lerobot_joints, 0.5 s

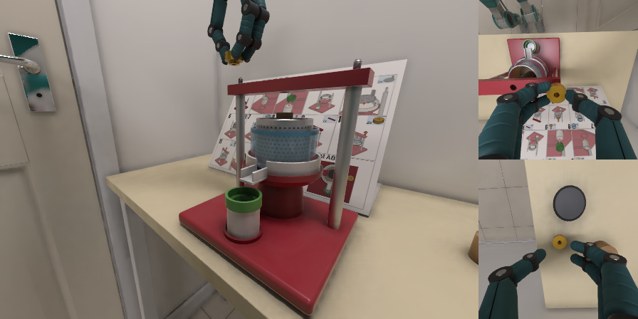R joints 115 76 -84 122 96 -80 -11, 438 -190 72, -1 -1 -100, 13 99 -1, 37, tips 0 -28 145, 12 27 146, -12 27 147. L joints 125 84 -64 111 -65 107 138, 441 249 265, -1 1 -100, 21 98 1, 20, tips 0 18 144, 12 -19 146, -12 -19 146. Torso joints 363. Base. Head 34 15. Camera 170 53 173, 80 55 -26, 56 -83 0
{"right_j1.pos": 114.7, "right_j2.pos": 75.5, "right_j3.pos": -84.0, "right_j4.pos": 122.4, "right_j5.pos": 95.9, "right_j6.pos": -80.2, "right_j7.pos": -10.8, "right_grip.pos": 29, "right_thumb_x.pos": 0.0, "right_thumb_y.pos": -27.6, "right_thumb_z.pos": 145.1, "right_index_x.pos": 11.5, "right_index_y.pos": 26.7, "right_index_z.pos": 146.3, "right_middle_x.pos": -11.5, "right_middle_y.pos": 26.6, "right_middle_z.pos": 146.9, "left_j1.pos": 124.7, "left_j2.pos": 84.2, "left_j3.pos": -64.5, "left_j4.pos": 110.8, "left_j5.pos": -65.3, "left_j6.pos": 106.6, "left_j7.pos": 137.9, "left_grip.pos": 16, "left_thumb_x.pos": 0.0, "left_thumb_y.pos": 18.1, "left_thumb_z.pos": 144.1, "left_index_x.pos": 11.5, "left_index_y.pos": -18.8, "left_index_z.pos": 146.1, "left_middle_x.pos": -11.5, "left_middle_y.pos": -18.6, "left_middle_z.pos": 145.7, "t1.pos": 362.9, "forward.pos": 0.0, "left.pos": 0.0, "turn_left.pos": 0.0, "pan.pos": 34.4, "tilt.pos": 15.0}

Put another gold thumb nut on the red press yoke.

{"right_j1.pos": 114.7, "right_j2.pos": 75.6, "right_j3.pos": -84.0, "right_j4.pos": 122.4, "right_j5.pos": 95.9, "right_j6.pos": -80.2, "right_j7.pos": -10.8, "right_grip.pos": 29, "right_thumb_x.pos": 0.0, "right_thumb_y.pos": -27.5, "right_thumb_z.pos": 144.8, "right_index_x.pos": 11.5, "right_index_y.pos": 26.0, "right_index_z.pos": 146.2, "right_middle_x.pos": -11.5, "right_middle_y.pos": 26.5, "right_middle_z.pos": 147.0, "left_j1.pos": 124.2, "left_j2.pos": 82.9, "left_j3.pos": -65.7, "left_j4.pos": 111.3, "left_j5.pos": -66.6, "left_j6.pos": 104.6, "left_j7.pos": 149.2, "left_grip.pos": 4, "left_thumb_x.pos": 0.0, "left_thumb_y.pos": -4.2, "left_thumb_z.pos": 133.6, "left_index_x.pos": 11.5, "left_index_y.pos": 1.0, "left_index_z.pos": 138.1, "left_middle_x.pos": -11.5, "left_middle_y.pos": -0.8, "left_middle_z.pos": 138.8, "t1.pos": 362.9, "forward.pos": 0.0, "left.pos": 0.0, "turn_left.pos": 0.0, "pan.pos": 34.2, "tilt.pos": 15.0}
